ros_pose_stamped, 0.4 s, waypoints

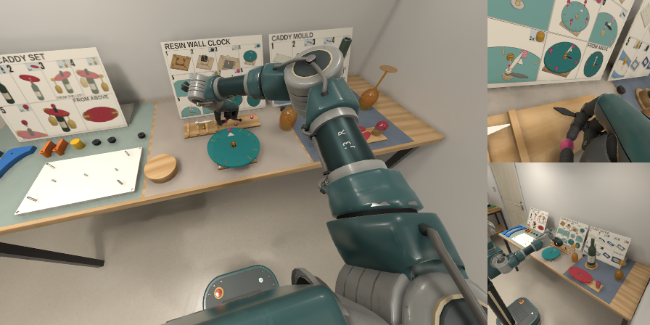R 686 -78 40, 0 -1 -100, 64 -77 1, 3, tips 18 33 106, 18 59 108, 7 43 64, -10 42 57, -21 41 52. Base. Head -14 53. Camera 127 -20 493, 58 -14 -80, -24 -97 0
pose: {position: {x: 0.6865, y: -0.0783, z: 0.0396}, orientation: {x: 0.939, y: 0.343, z: -0.004, w: 0.005}}
gripper: {position: 0.0029}
thumb: {thumb_x: 0.0180, thumb_y: 0.0332, thumb_z: 0.1060}
index: {index_x: 0.0185, index_y: 0.0589, index_z: 0.1083}
middle: {middle_x: 0.0066, middle_y: 0.0434, middle_z: 0.0637}
ring: {ring_x: -0.0096, ring_y: 0.0415, ring_z: 0.0567}
little: {little_x: -0.0213, little_y: 0.0406, little_z: 0.0520}
base: {forward: 0.0000, left: 0.0000, turn_left: 0.000}
head: {pan: -0.240, tilt: 0.921}

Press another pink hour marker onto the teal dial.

pose: {position: {x: 0.6176, y: -0.0392, z: 0.0666}, orientation: {x: 0.939, y: 0.343, z: -0.004, w: 0.005}}
gripper: {position: 0.0000}
thumb: {thumb_x: 0.0178, thumb_y: 0.0370, thumb_z: 0.1035}
index: {index_x: 0.0196, index_y: 0.0529, index_z: 0.1053}
middle: {middle_x: 0.0066, middle_y: 0.0443, middle_z: 0.0633}
ring: {ring_x: -0.0105, ring_y: 0.0422, ring_z: 0.0561}
little: {little_x: -0.0212, little_y: 0.0413, little_z: 0.0514}
base: {forward: -0.0002, left: 0.0000, turn_left: 0.000}
head: {pan: -0.238, tilt: 0.920}
